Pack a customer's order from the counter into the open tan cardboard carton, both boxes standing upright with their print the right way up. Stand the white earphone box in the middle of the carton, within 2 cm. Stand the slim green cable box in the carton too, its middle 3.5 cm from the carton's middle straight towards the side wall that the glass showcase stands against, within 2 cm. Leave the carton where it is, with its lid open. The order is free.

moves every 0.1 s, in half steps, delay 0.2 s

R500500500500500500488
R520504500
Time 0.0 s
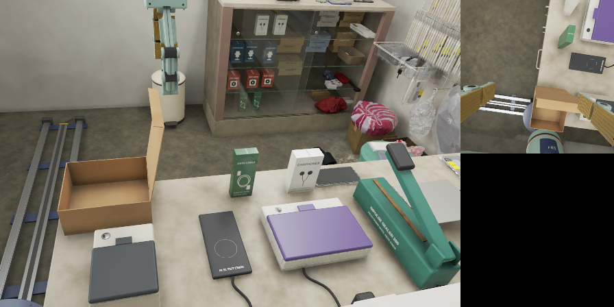C537 R467588441500600500525500403176e380439393

R552510500500500502472
R587516498
R607520498500500502478
R613518497500500502500
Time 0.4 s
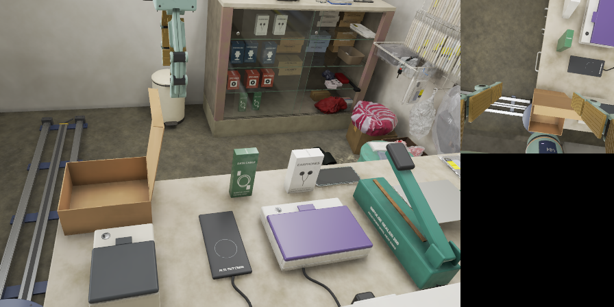C537 R477589441499600500525500403148e388442395

R617520497498502500476
R619522497498502500500
R617522497500500498476
R619522497500500498500
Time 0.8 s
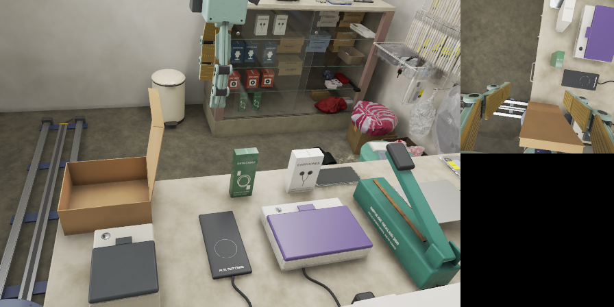C537 R500593440495600499524500403115e408452400

R619518497500500498476
R619520497
R619526497498500498490
R615532497
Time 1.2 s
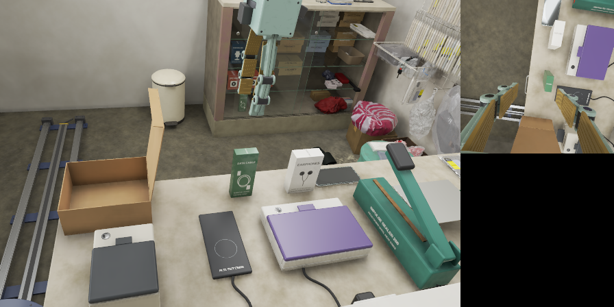C537 R524597440493600499524501403082e428465403

R613542499
R607552498500502498500
R603562498
R587572498
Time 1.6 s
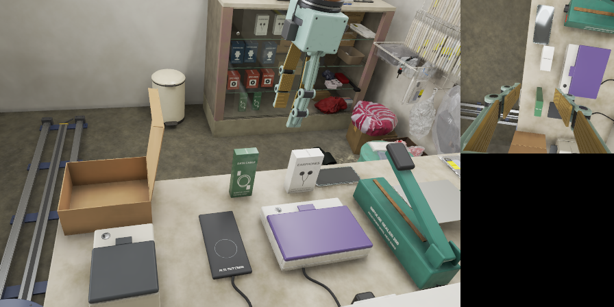C537 R547604439492600498524500403080e447483405

R561570499
R538550500
R518526500
R502504500
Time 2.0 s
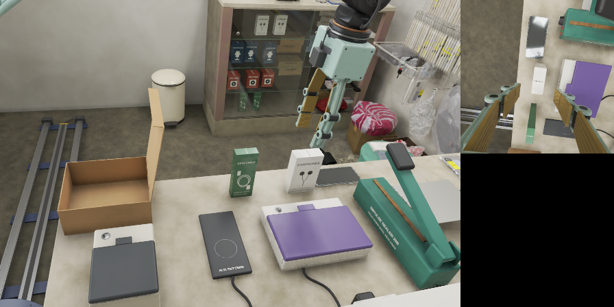C537 R561618439491600498524501403080e460498407

hold
R500500500500500498497
R502516500
R502536500500500500484
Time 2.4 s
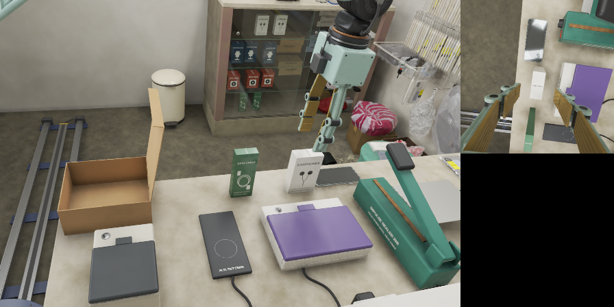C537 R561619439493600499524500403080e460497407

R504558502
R502564500500500500489
R500558500
R500548500
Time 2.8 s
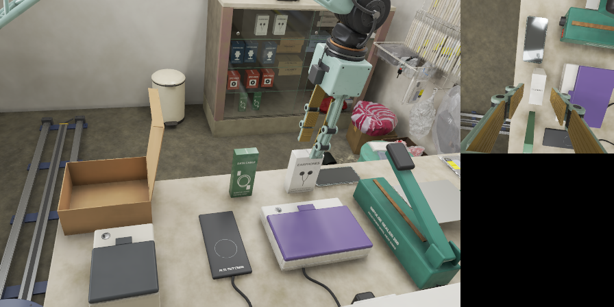C537 R562628439493600498524500403057e462501408

R500530500
R500512500
hold
R500498500500500498475
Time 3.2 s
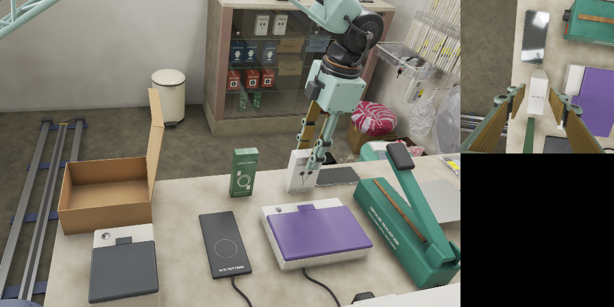C537 R561636439493600499524500403057e464504408

hold
hold
hold
hold
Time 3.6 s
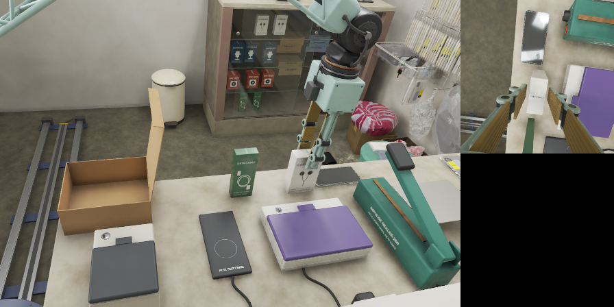C537 R561635439494600499524500403037e464503408

hold
hold
R500500500500500500497
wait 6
R500492500e502496502
R500480500e502482502
R500462500e502466500
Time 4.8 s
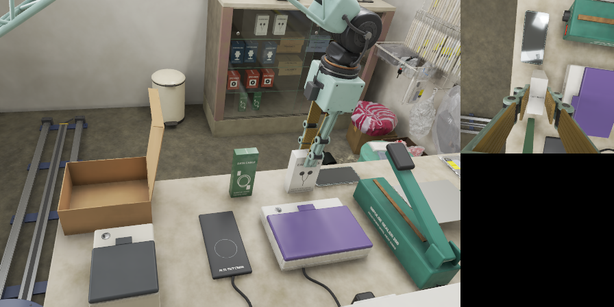C537 R561635439493600498524500403034e464503408

R500450500e500456500
R500448500e500456500
R500454500e500460500
R500462500e502464500
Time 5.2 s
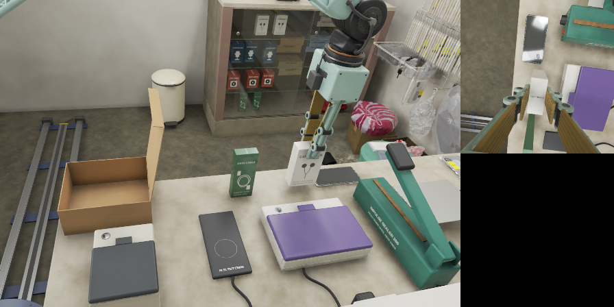C537 R561626439494600499524500403034e463495408

R500466500e502464502
R500462500e502462502
R500458500e502460500
R500458500e502460500
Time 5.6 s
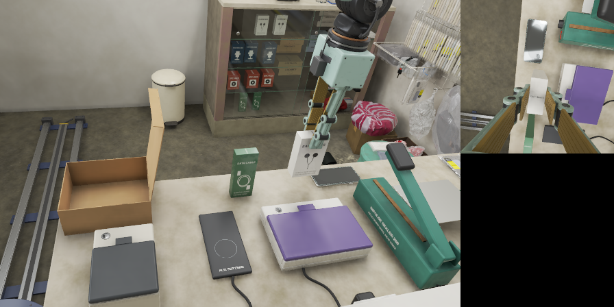C537 R561618439493600498524500403034e463487408

R500460500e502462500
R500462500e502464500
R500464500e502464500
R500464500e502462502
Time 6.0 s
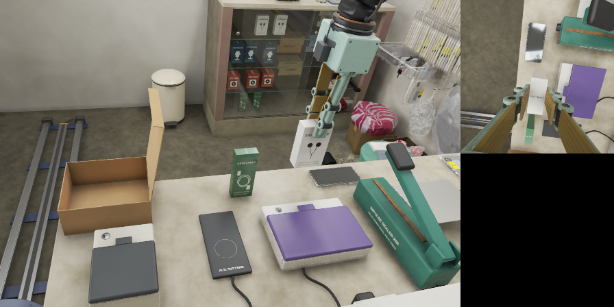C537 R561610439493600499524500403034e463479408

R500460500e502460500
R500462500e502462502
R500472500e504466502
Re504482502
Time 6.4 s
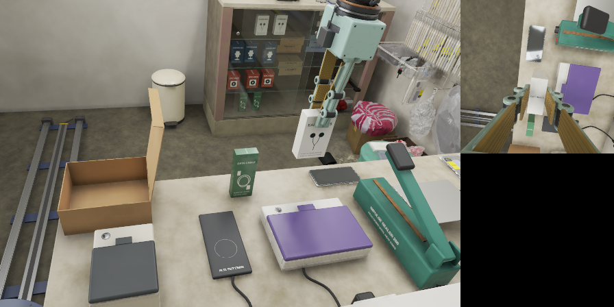C537 R561602439494600499524500403034e463471408

hold
hold
hold
hold
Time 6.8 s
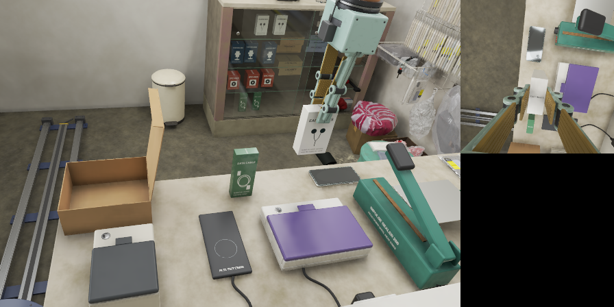C537 R562601439493600498524500403034e464469408

R476494481
R452492460
R426482441500500500500
R417482432
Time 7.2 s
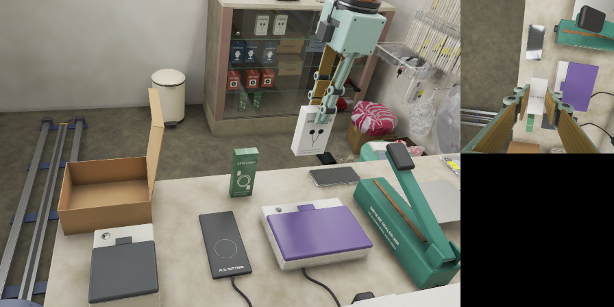C537 R557600435494600498524500403034e461464406

R407484429
R406482427
R406484427
R405486429
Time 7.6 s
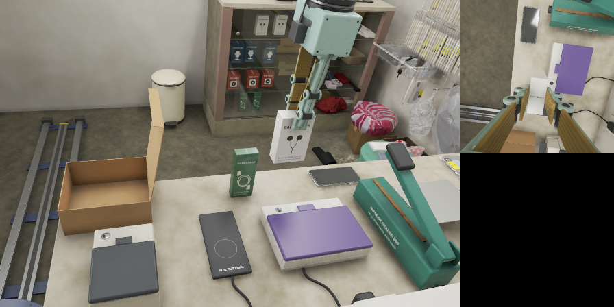C537 R539597421495600499524500403034e448446397

R401486430
R401486430
R401488432
R401488434
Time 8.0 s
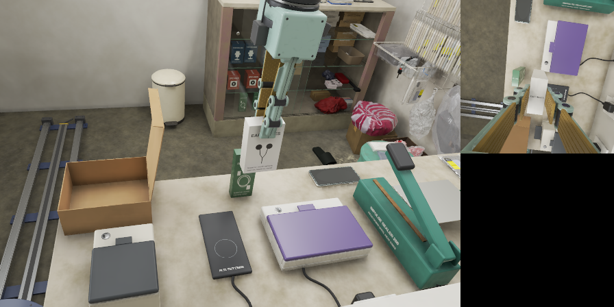C537 R519595406495600499524500403034e435433389

R399488436
R398490440
R396490442
R393492448
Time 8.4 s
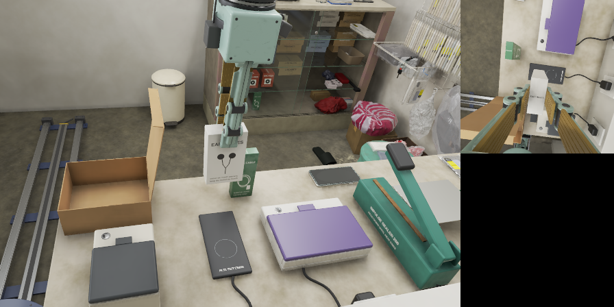C537 R498592393495600499524500403034e422422382

R389492453
R387492463
R386492479
R384494495
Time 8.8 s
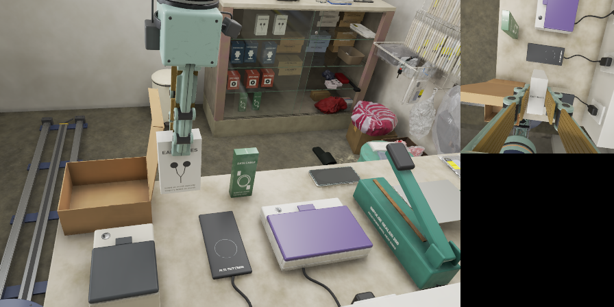C537 R476591384495600499524500403034e407414376

R385500519
R392508544
R406520568
R421532580
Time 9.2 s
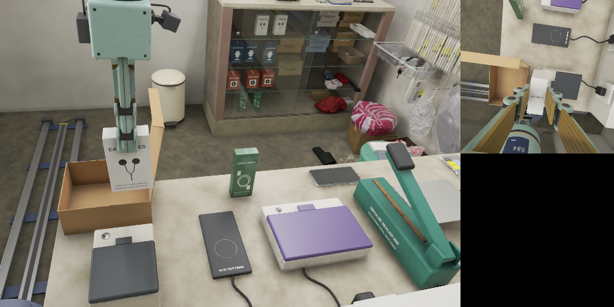C537 R452591386496600498524500403034e393407378

R436546585
R448558585
R462566572
R476564552
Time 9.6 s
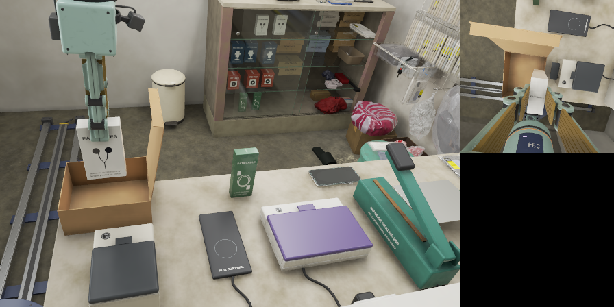C537 R438600403495600496524498403034e394409389

R489542527
hold
R500500502
hold
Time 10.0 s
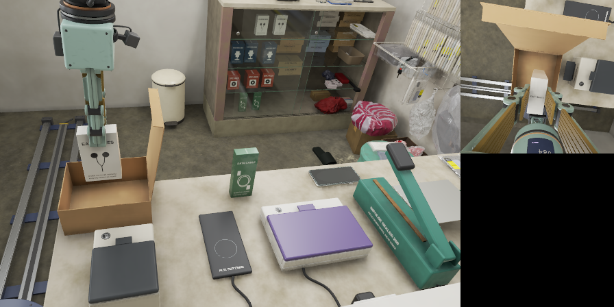C537 R435609410494600497524499403034e402414396

hold
hold
R502526500
R502556502
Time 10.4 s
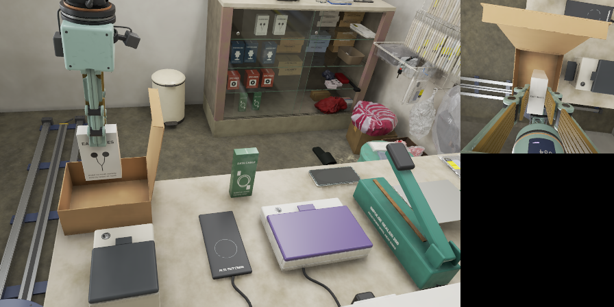C537 R435608410493600498524500403034e402413396

R504580502
R500586502
R500580500
R502568500
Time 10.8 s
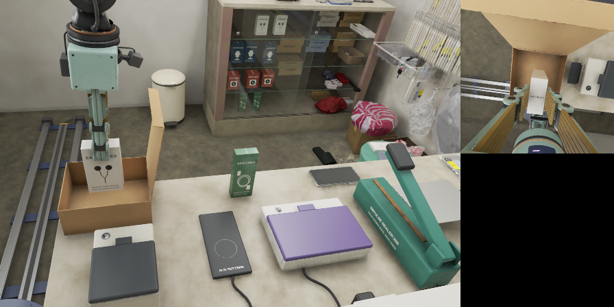C537 R435623410493600498524500403034e418423402

R500548500
R500532500
R502516500
hold
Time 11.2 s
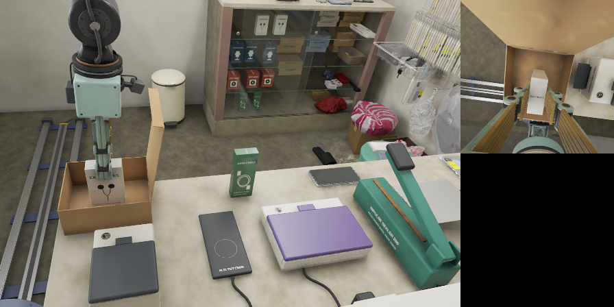C537 R435634410493600498524500403034e429432407

hold
R500500500500500500517
hold
hold
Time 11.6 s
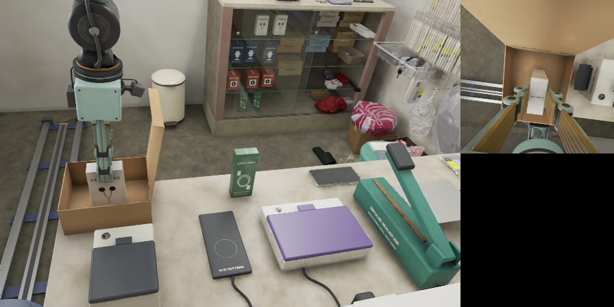C537 R435635410493600498524500403034e430433407

hold
hold
hold
hold
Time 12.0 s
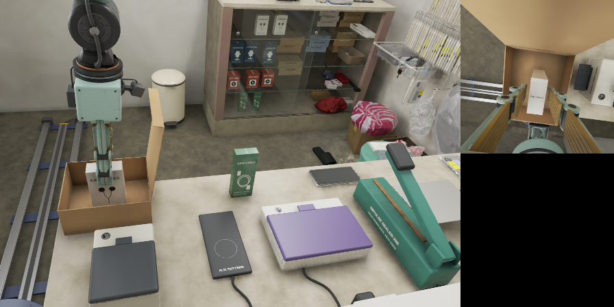C537 R435635410493600498524500403051e430433407

hold
R500468500
R502434500
R508402501
R518394504500500500505
R527390507
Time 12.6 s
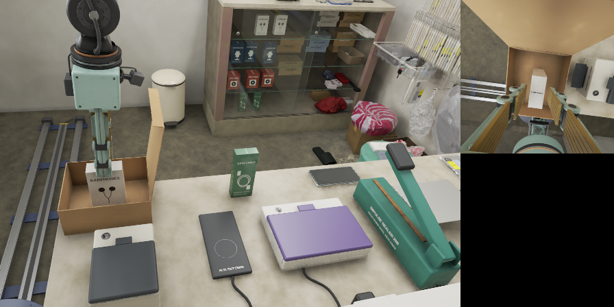C537 R436623410494600498524500403051e418423402

R529388507500500502509
R541392511
R549396512500502502505
R559402515
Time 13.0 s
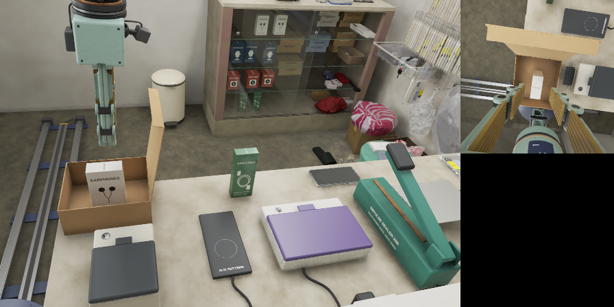C537 R442600412494600499524500403060e398411393

R573414516500500500505
R590438520
R604460524
R614488527500502500500
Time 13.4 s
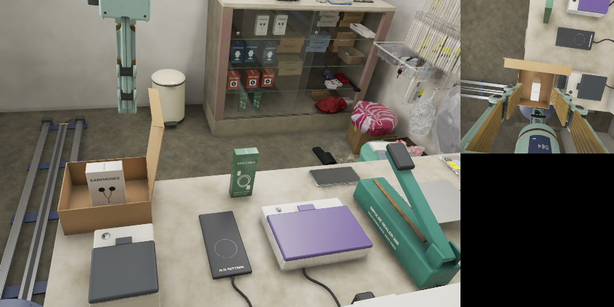C537 R456583415493600499523500403070e391408389

R616508527
R614524527
R614534527
R610542525500502496500
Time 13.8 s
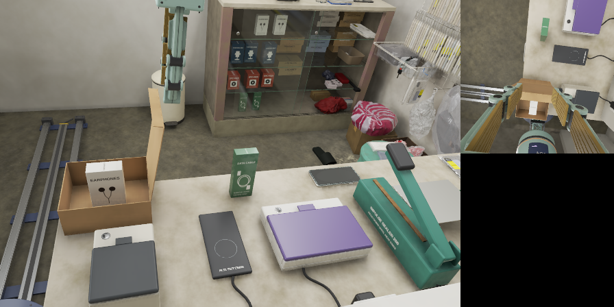C537 R479582420492600499522500403070e406415393

R608548524
R602556524
R598566523
R590576520
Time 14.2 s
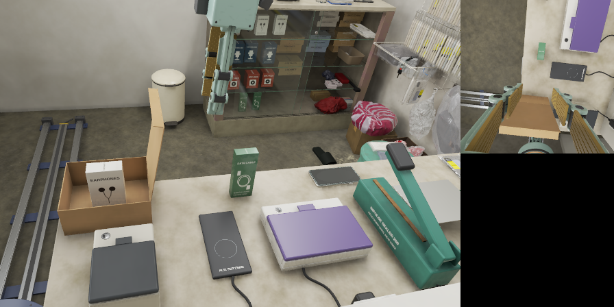C537 R500591425491600498521500402070e425427399

R580582519
R563582515
R543574511
R522548504
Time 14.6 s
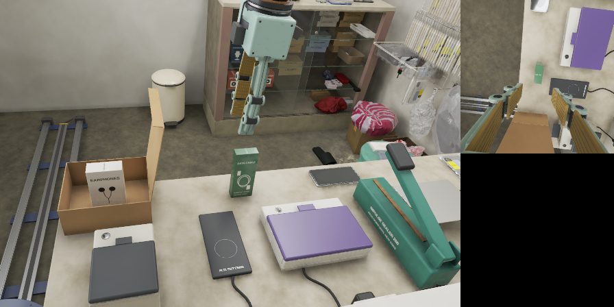C537 R516607429491600498521500402070e442442403

hold
hold
hold
R502532500500498498490
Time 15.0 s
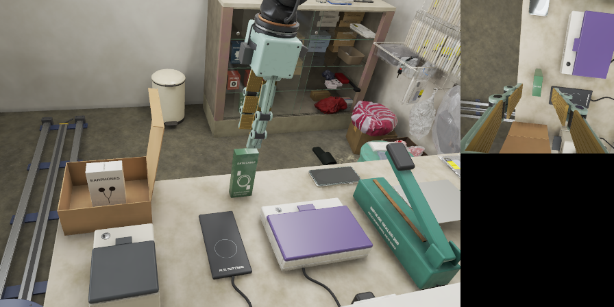C537 R519613429493600499521500402070e445445404

R500560500500494500477
R500574500
R500558500
R498530500
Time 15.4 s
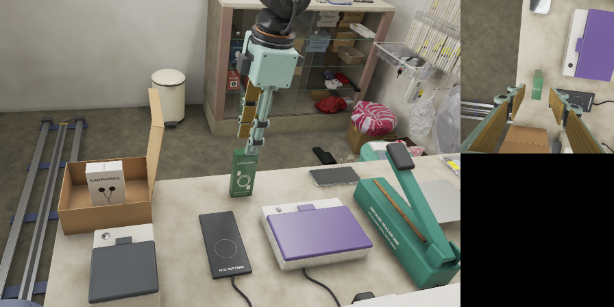C537 R519623429492600498524500403047e450451406

hold
hold
R500498500500500498475
hold
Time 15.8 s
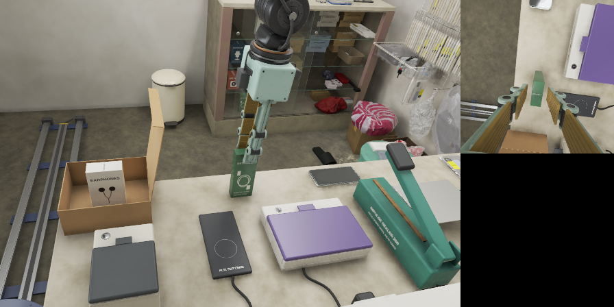C537 R519626429493600498524500403047e452453406

hold
hold
hold
hold
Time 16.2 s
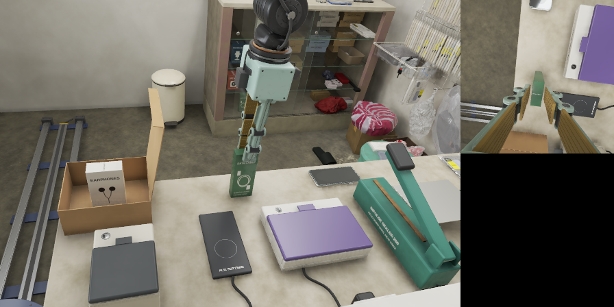C537 R519626429493600499524500403024e451452406

hold
R500500500500500500497
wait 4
R498474498
R496448496
R484420482
R471412469
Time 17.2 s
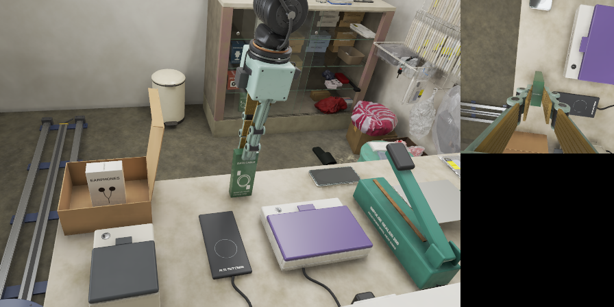C537 R519623429494600499524500403024e449449405

R457412451
R449418438
R446430425
R443436419
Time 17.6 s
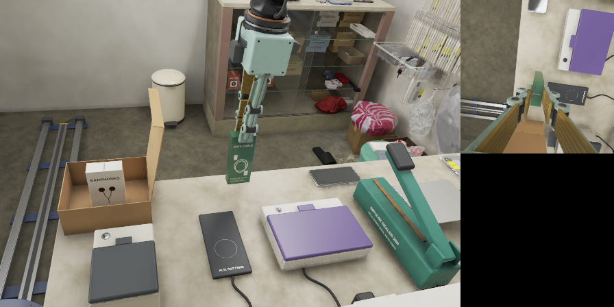C537 R512606421495600499524500403024e436435398

R437442416
R433450416
R427456419
R418460424
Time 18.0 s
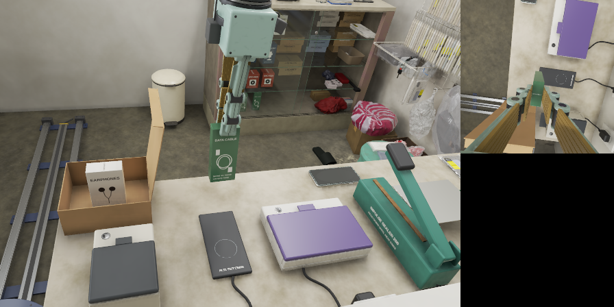C537 R500593405495600500524501403024e422423386

R409464435
R402468445
R396470458
R391470469
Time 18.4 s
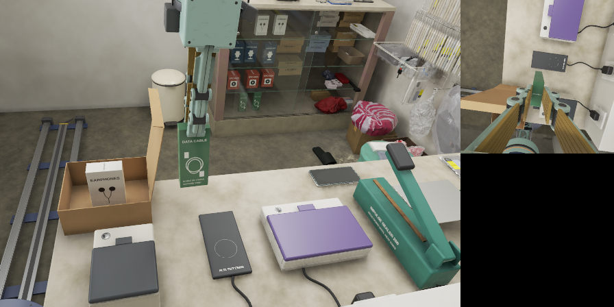C537 R483585391495600500524501403024e405413378

R388470493
R391472520
R404480551497500506500
R413490573
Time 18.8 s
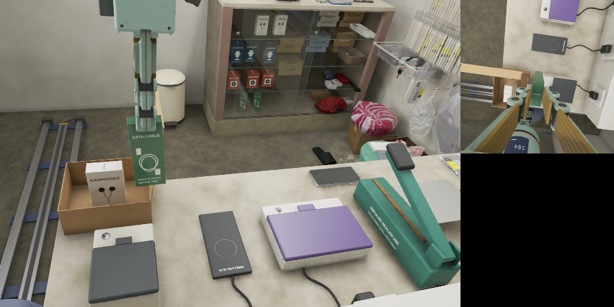C537 R461579386496600499524500403024e385404376

R426506588
R435516597
R440528600
R447538597
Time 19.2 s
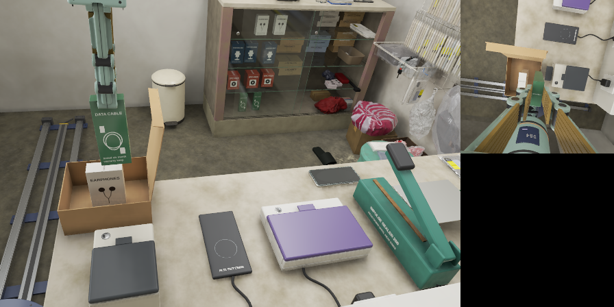C537 R444578401495600497524498403024e376402382

R455548579
R469550561
R484534534
hold
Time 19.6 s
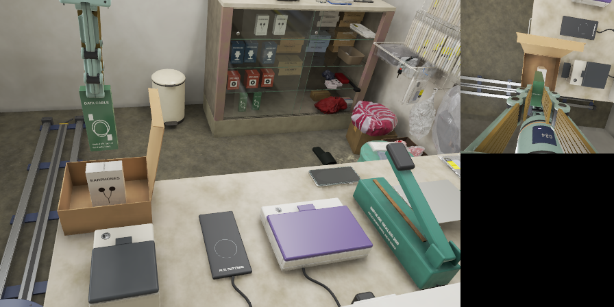C537 R434586419495600496524497403024e380404393

R498500500
hold
R500506502
R500528500
